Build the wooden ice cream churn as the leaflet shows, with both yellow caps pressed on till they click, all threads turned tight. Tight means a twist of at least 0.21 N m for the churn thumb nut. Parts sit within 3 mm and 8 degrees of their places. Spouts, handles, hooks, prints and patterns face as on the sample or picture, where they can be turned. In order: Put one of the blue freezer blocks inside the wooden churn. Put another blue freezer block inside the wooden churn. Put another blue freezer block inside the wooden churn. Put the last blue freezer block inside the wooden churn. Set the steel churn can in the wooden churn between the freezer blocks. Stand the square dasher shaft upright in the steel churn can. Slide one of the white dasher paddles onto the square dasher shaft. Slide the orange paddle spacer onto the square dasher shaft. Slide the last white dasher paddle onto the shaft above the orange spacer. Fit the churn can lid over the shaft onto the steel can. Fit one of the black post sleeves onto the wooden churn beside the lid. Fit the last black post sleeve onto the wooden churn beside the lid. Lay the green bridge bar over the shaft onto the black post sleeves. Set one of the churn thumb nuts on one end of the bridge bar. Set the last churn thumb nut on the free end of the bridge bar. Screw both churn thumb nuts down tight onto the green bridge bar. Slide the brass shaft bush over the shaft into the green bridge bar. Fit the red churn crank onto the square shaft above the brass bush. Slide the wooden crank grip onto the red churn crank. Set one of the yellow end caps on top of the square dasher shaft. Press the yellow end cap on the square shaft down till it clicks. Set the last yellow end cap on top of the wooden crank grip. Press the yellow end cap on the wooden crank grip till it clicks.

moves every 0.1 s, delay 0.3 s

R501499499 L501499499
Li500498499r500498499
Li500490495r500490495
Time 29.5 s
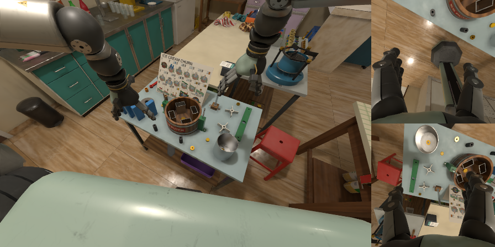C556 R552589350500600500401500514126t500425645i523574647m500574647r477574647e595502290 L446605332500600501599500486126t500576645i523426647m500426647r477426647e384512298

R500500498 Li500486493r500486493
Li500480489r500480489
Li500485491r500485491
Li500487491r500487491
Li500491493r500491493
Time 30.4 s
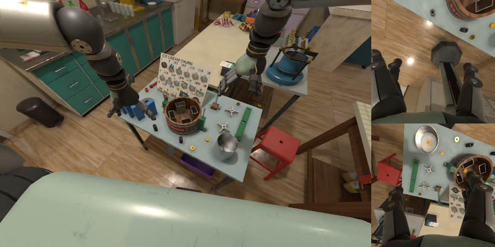C556 R552589349500600499401500514126t500425645i523574647m500574647r477574647e595502290 L446605332500600501599500486126t500576645i523399631m500426647r477399631e384512298

Ri500517491r500517491
Ri500521487r500521487
Ri500516489r500516489
Ri500511492r500511492
Ri500507495r500507495
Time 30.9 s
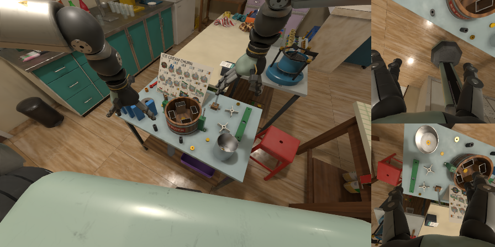C556 R552589349500600499401500514126t500425645i523586641m500574647r477586641e595502290 L446605332500600501599500486126t500576645i523398630m500426647r477398630e384512298

hold
Ri500502498r500502498
R503501500500499500500t500504500m500496500 L497501502t500496500m500504500
R507505503500497500500t500507500m500493500 L493505507500498500500t500493500m500507500
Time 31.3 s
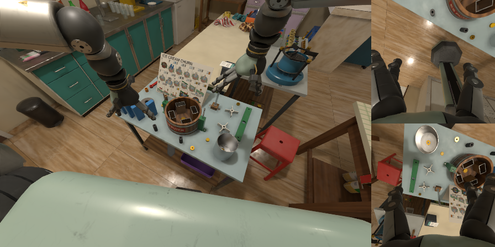C556 R552589349500600499401500514126t500424645i523601630m500574647r477601630e595502290 L446605332500600501599500486126t500576645i523398630m500426647r477398630e384512298

R510510505500494500500t500510500m500490500 L489509514500495500500t500490500m500510500
R511512507500491500500t500511500m500490500 L485512520500492501500t500491500
R513514508501487500500t500509500m500490500 L480515526500488501500t500495501i500501500m500510502r500501500
R515515508501485500500t500508499m500490499 L477518529501485501500t500503500i500499499m500500499r500499499
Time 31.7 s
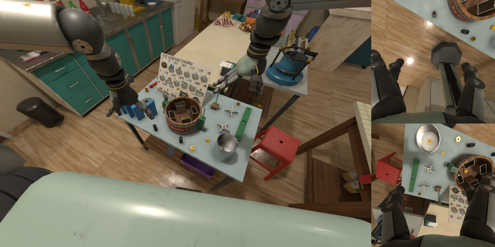C556 R553591351500600499401501511121t500430645i523598633m500568647r477598633e595502290 L444607334500600501599500488121t500570645i523398630m500432647r477398630e383513299

R515514508501484500500t500506499m500489499 L477519530501483501500t500501499m500502499
R514514508500483500500t500506500m500489500 L478518529501483501500t500498499m500500499
R514513508500482500500t500507500m500489500e502512508 L479516527501483500500t500495499
R513513507501483500500t500508500m500489500e503513507 L479516526500482500500t500493501i500499499m500512501r500499499e502516511
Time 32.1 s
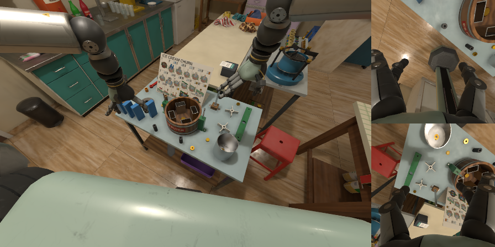C556 R559597355500600500400500491097t500440645i523598633m500555647r477598633e596505291 L435614346499600500600501507110t500566646i523400632m500439647r477400632e382518301

R513513507501483500500t500509500m500495500 L480516526500482501500t500485502i500502502m500525501r500502502e504517513
R513512507500483500500t500509500m500495500e500509506 L481515525501483501500t500500501i500498498m500501500r500498498e507513513
R512512506500483500500t500509500e502514508 L481515525501483501500t500503499m500489499
R513512506500483500500t500509499m500497500e504516508 L480516526500482501500m500485499e509517514
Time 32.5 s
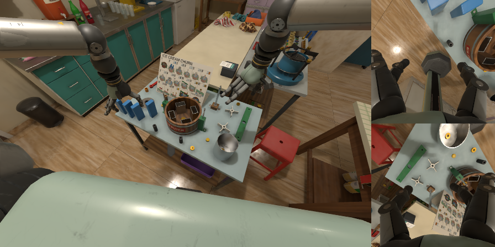C556 R565604358500600500406500465077t500447645i523598633m500542646r477598633e598509294 L425622359499600499594501534098t500561645i523400631m500446647r477400631e383524305

R513512507501483500500t500500499m500494500e503515507 L480516527500482500500i500497497r500497497e509520516
R512513507501483500500t500508499i500502498m500482497r500502498e501513507 L479517527500483501500
R512512507500483500500t500502500i500505496m500501500r500505496e499513507 L478517529501484501500
R513512507500483500500t500503500i500504496m500505500r500504496e499514508 L477518531501484501500r500496497
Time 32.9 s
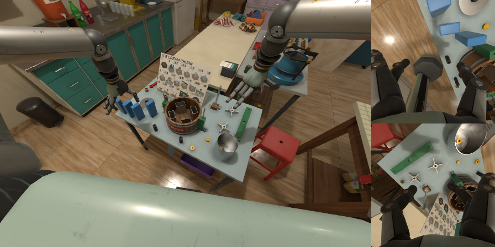C556 R570609362500600500419500441064t500457645i523598633m500539646r477598633e599514296 L416629371499600499582502558102t500562645i523400631m500441647r477400631e385530310

R514513507501483499500m500509501e500514508 L479517528501486500500i500496497e521524520
R514514508501483499500i500504496r500504496e499513507 L483514524501490500500r500498498e520524517
R514514508500483500500i500504496r500504496e498516508 L486511517501494501500i500498498
R515515508500483500500i500504496r500504496e497516508 L491506512
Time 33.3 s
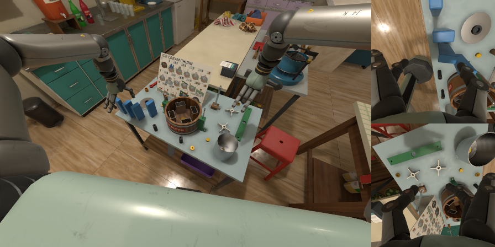C556 R575615366500600500437500422058t500460645i523599632m500536646r477599632e600519298 L406638385499600498565503576103t500561645i523400631m500440647r477398630e392538317

R515514508501485500500e497515508 L495502506
R513513507501488500500e497516508
R511511505500492500500i500506494r500506494e496515508
R509509504
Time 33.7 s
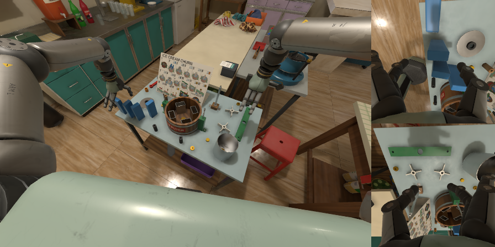C556 R581622370500600500459500409060t500460645i523598633m500538646r477598633e601525300 L401642392498600498559502581104t500562645i523397629m500440647r477397629e398545322

R506505502
Ri500504496r500504496
R501500499
hold
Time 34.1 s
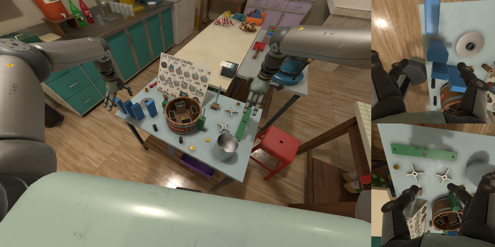C556 R586627373500600500468500405060t500460645i523599632m500538646r477599632e600530302 L400642393498600499559502581104t500562645i523397629m500440647r477397629e399545323

hold
hold
R500499498i500504496r500504496
R500499497 L501499497
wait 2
Ri500504496r500504496
